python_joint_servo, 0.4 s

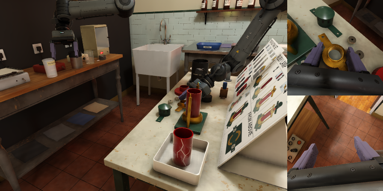R joints 29 -2 57 77 66 -101 22, 455 -474 250, 44 37 -82, 64 -77 0, 94. L joints 24 26 -122 63 41 -5 -123, 276 75 29, 51 -61 -60, -77 -64 0, 60. Torso joints 771. Base. Camera 1062 279 415, -80 -44 -40, -46 89 -4
right.servo_j([0.507, -0.026, 0.989, 1.347, 1.156, -1.763, 0.380])
right.gripper.move(0.094)
left.servo_j([0.420, 0.449, -2.132, 1.100, 0.723, -0.088, -2.142])
left.gripper.move(0.060)
torso.move(0.771)
base.move(0.000, 0.000, 0.000)

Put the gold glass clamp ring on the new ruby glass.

left.gripper.move(0.031)
